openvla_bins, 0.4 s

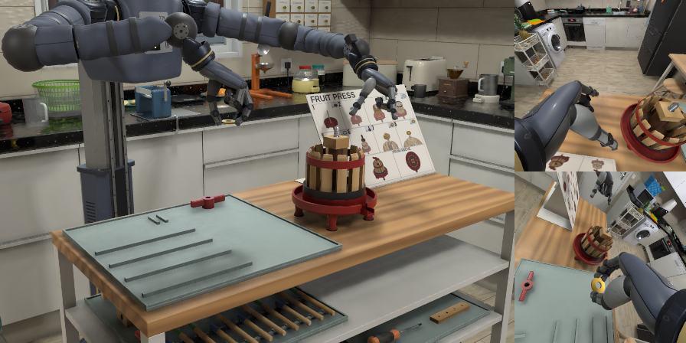R -64 -117 1302, 0 96 27, 97 -6 23, 25, tips 15 25 124, 24 65 125, 6 67 125, -10 42 56, -22 41 51. L 307 -151 1519, -29 92 -25, -86 -14 49, 70, tips 15 12 123, 15 -103 125, 6 -44 74, -10 -40 66, -21 -39 59. Base. Camera 499, 0 -96 -27

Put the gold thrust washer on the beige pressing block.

209 123 135 128 157 135 27 128 131 127 128 127 129 128 126 127 128 129 128 128 128 128 128 128 128 128 128 128 187 128 128 128 128 128 128 128 128 128 128 128 128 128 128 128 128 128 128
